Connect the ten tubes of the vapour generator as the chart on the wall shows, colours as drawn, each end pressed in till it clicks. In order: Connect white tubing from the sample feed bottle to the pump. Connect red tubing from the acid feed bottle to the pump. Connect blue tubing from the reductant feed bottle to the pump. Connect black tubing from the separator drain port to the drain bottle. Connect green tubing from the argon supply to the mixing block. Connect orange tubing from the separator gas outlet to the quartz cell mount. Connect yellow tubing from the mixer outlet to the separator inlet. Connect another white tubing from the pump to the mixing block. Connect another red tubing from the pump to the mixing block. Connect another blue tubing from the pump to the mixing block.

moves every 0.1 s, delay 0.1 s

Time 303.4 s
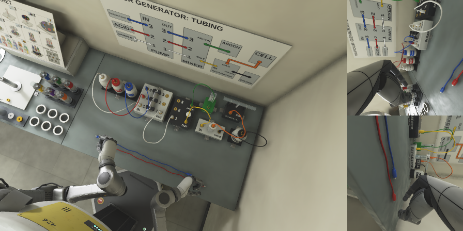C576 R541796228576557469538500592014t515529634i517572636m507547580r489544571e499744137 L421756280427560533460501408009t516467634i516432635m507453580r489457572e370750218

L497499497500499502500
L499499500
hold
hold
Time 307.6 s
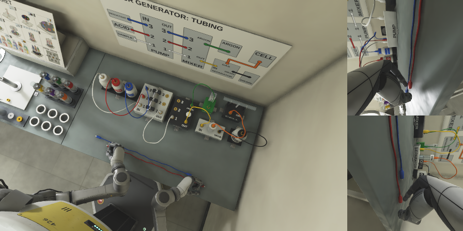C576 R541801228576557469538500592013t515529634i516571635m507547580r489544571e499744139 L420801279424557531462500407009t516467634i516432635m507453580r489457572e369750216

R502505513 L505504508
R501508508 L503507505
R500508503 L501508502
R499507500 L499507500
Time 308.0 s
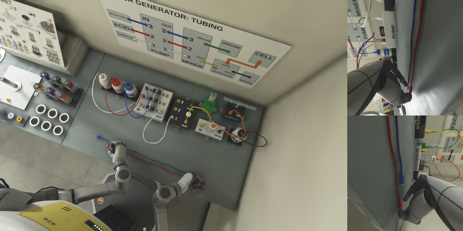C576 R542804233576557468538500592013t515529634i516571635m507547580r489544571e499746144 L422804282424557531462500407009t516467634i516432635m507453580r489457572e371750218

R499504499 L499505499
hold
Ri500501500
Rt500506499i501495499m500500499r500500499 L499502500t500498500i500501500
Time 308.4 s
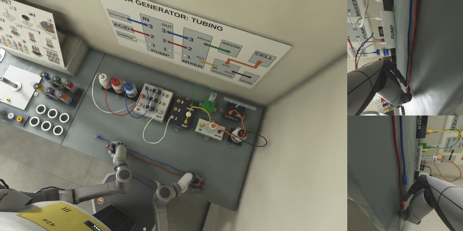C576 R541805232576557469538500592013t515529634i516572635m507547580r489544571e499746144 L422805281424557531462501407009t516467634i516431635m507453580r489457572e372750218

Rt501514497i502487497m500500497r500500497 Lt501494500i501505500
Rt502522493i504479493m500500496
Rt502521493i504481493r500500497 Lt501495500i501505500
Rt501518494i502486495m500500497r500500497 Lt501495500i501507500
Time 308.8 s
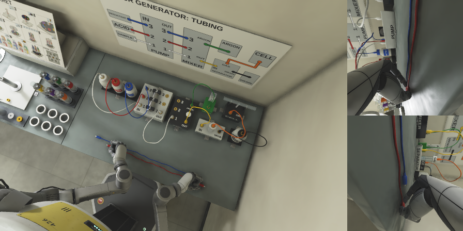C576 R542805232576557469538500592000t517539632i518561632m507547577r489544568e499746144 L422805282424557531462501407003t516462634i516432636m507453580r489457572e372750218

Rt501516494m500500497r500500497 Lt501496500i501507499
Rt501517494i502486495m500500497r500500497 Lt501495500i501509499
R499501499t501518494i503484494m500500497r500501497 Lt500499499i501507498
Rt501518494m500500497r500501497 Lt501489496i503516495m500500499r500500498
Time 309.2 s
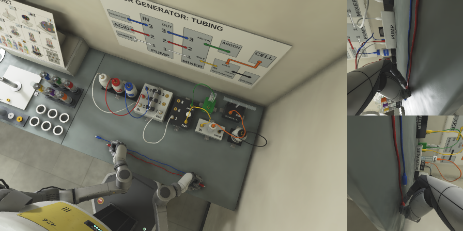C576 R542805232576557469538500592000t517539632i518562633m507547573r489544564e499746144 L422805282424557531462501407000t517459635i517435637m507453580r489457572e372750218

Rt501518494i503483494m500500497r500501497 Lt502480492i504524491m500500496r500500497
Rt501518493m500500497 L498501499t503474489i505528488r500500497
R499497499t501518493m500500497r500501498 L498498499t503474490m500500497r500500497
R499492499t501519493m500501498 L499492499t503474490m500500497r500500497
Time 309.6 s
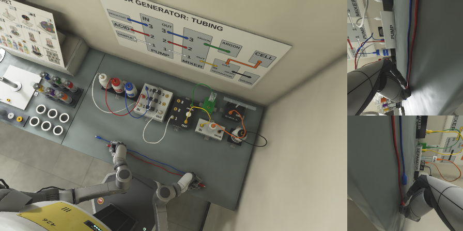C576 R541805232576557469538500592000t517539633i518562634m507547570r489545561e499746144 L422805281424557531462500407000t517459634i517437636m507453576r489457568e371750218

R498484500t501516495i502484494m500501498r500501499 L501484499t502478492i504524491m500500497r500500497
R497479500t500509498i500491497r499501499e503498495 L501479499t501485495i502517494m500500497r500500497
R498485500t500506499i500493498m500501499 L500485499t501488496i502515495m500500497r500499497
R499494500t500507498 Lt502486495i503516494m500500497r500499497
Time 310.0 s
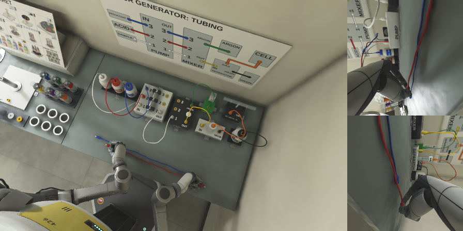C576 R541798232576558469538500592001t517538634i517562634m507548568r489546560e500745142 L423798281424558531462500407000t517459635i517437636m507453573r489456564e371750217

Rt500508498 Lt501487496i502515495m500500497r500499497
Rt501510497i502492497 Lt501487496m500500497r500499498
R499498500 L499499500t501486496m500499497r500499498
R498491500501499501500t500509497i501491497 L500492499499500498500t501486495r500498499
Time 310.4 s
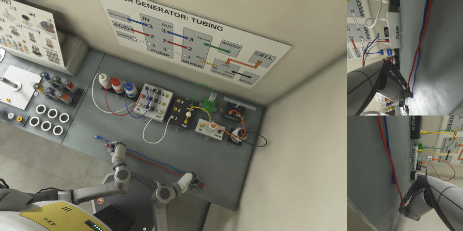C576 R541798233576557469538500592001t517538634i518562634m507549567r488547560e500745142 L423798281424557531462500407000t517460635i517437636m507452569r489455561e371750217

R497483500502499503500 L500484499499501496500e493499500
R494476501503498507500 L502476498498502493500
R491470502504497510500 L504470497496503490500
R488464504505496513500t501510497i502490497 L507464497494504487500t502485496i503516495
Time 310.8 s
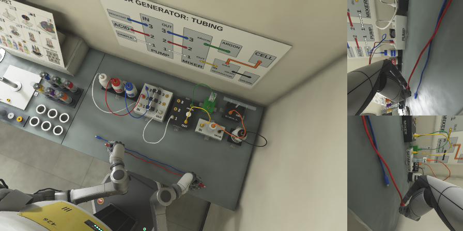C576 R538789234570566474535500594001t517538634i517562634m507549567r488547560e500744138 L424789281431566530460500408000t517460635i517437636m507452568r489453561e367749215

R486461507506496516500t501513496i502488496e504496492 L509460498494504485500t502483494i503518493
R484466509507496517500t501515495i502486495e506497496 L511465499494504484500t502480493i504521492
R485473510507496516500t502517494i503484493 L512472501493504483500t502478492i504523491e495500500
R486480512508497516500t502519493i504481492 L513479503493504483500t503476490i505525489e493501510
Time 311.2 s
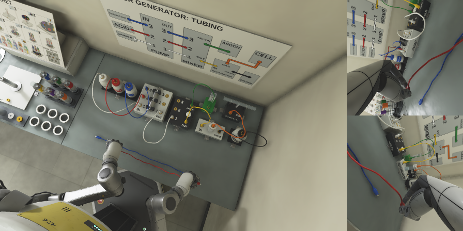C576 R532775238553583485529498596000t517539634i517562634m507549567r488547560e502742136 L430775280452583526454501411000t517460635i518437636m507452568r489453561e364749213

R486485514509498516500t502522492i504479491 L513484504494503484500t503473489i504527488e491502519
R486489516511500515500t501515495i501486495 L513488505495503485500t503477491i505524490e490502523
R487492516513502513500t501508497i497492497 L513491506495502485500t502484495i503517494r500500499e490501525
R488494516514504512500 L514493507495501485500t501487496i502514496e491500525
